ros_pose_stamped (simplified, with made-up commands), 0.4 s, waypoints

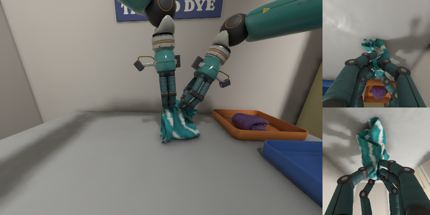R 534 -29 120, -7 52 -85, -99 -16 -1, 13, tips 0 -16 145, 12 15 146, -12 15 147. L 523 22 122, 8 -9 -99, 98 17 6, 0, tips 0 10 146, 12 -5 148, -12 -5 148. Base. Head 6 17. Camera 195 9 207, 95 10 -29, 10 -99 0
right_pose: {position: {x: 0.5339, y: -0.0294, z: 0.1200}, orientation: {x: -0.733, y: 0.623, z: 0.204, w: 0.183}}
right_gripper: {position: 0.0133}
right_thumb: {thumb_x: 0.0000, thumb_y: -0.0158, thumb_z: 0.1453}
right_index: {index_x: 0.0115, index_y: 0.0145, index_z: 0.1464}
right_middle: {middle_x: -0.0115, middle_y: 0.0147, middle_z: 0.1467}
left_pose: {position: {x: 0.5229, y: 0.0218, z: 0.1223}, orientation: {x: 0.645, y: 0.762, z: -0.009, w: 0.059}}
left_gripper: {position: 0.0000}
left_thumb: {thumb_x: 0.0000, thumb_y: 0.0095, thumb_z: 0.1465}
left_index: {index_x: 0.0115, index_y: -0.0054, index_z: 0.1476}
left_middle: {middle_x: -0.0115, middle_y: -0.0054, middle_z: 0.1480}
base: {forward: 0.0000, left: 0.0000, turn_left: 0.000}
head: {pan: 0.102, tilt: 0.298}

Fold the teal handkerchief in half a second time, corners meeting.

right_pose: {position: {x: 0.5329, y: -0.0289, z: 0.1206}, orientation: {x: -0.732, y: 0.623, z: 0.208, w: 0.182}}
right_gripper: {position: 0.0058}
right_thumb: {thumb_x: 0.0000, thumb_y: -0.0118, thumb_z: 0.1453}
right_index: {index_x: 0.0115, index_y: 0.0105, index_z: 0.1464}
right_middle: {middle_x: -0.0115, middle_y: 0.0102, middle_z: 0.1467}
left_pose: {position: {x: 0.5229, y: 0.0218, z: 0.1222}, orientation: {x: 0.645, y: 0.762, z: -0.009, w: 0.059}}
left_thumb: {thumb_x: 0.0000, thumb_y: -0.0101, thumb_z: 0.1369}
left_index: {index_x: 0.0115, index_y: 0.0085, index_z: 0.1411}
left_middle: {middle_x: -0.0115, middle_y: 0.0105, middle_z: 0.1402}
base: {forward: -0.0001, left: -0.0001, turn_left: 0.000}
